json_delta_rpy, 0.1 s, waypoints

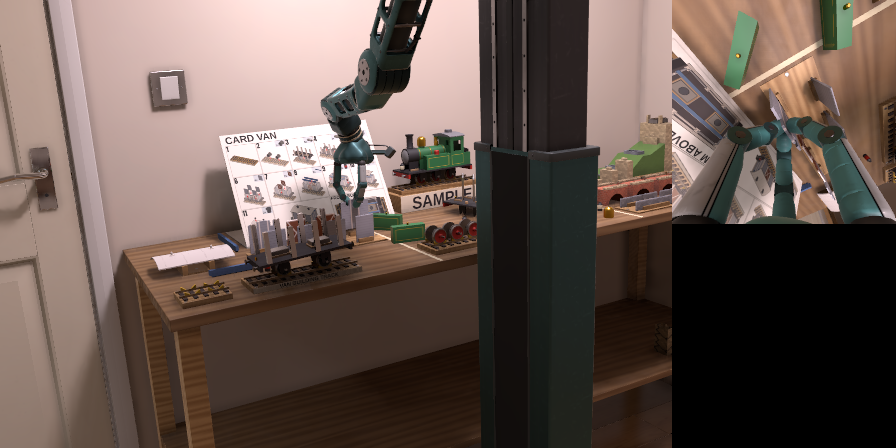R 49 -476 90, 11 11 -99, 81 56 16, 2, tips 0 -7 153, 10 6 154, -8 4 152. Base. Camera 706 1045 436, -36 -90 -24, -92 38 -7

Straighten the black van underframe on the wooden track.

{"arm": {"position": {"x": -2.1, "y": -0.1, "z": -5.5}, "rotation": {"roll": 0.3, "pitch": -1.9, "yaw": 0.0}, "grip": 0.00, "thumb": {"thumb_x": 0.0, "thumb_y": 3.2, "thumb_z": -1.7}, "index": {"index_x": -7.0, "index_y": -4.0, "index_z": -3.3}, "middle": {"middle_x": 3.7, "middle_y": -1.8, "middle_z": -2.1}}, "base": {"forward": 0.1, "left": 0.0, "turn_left": 0.0}}
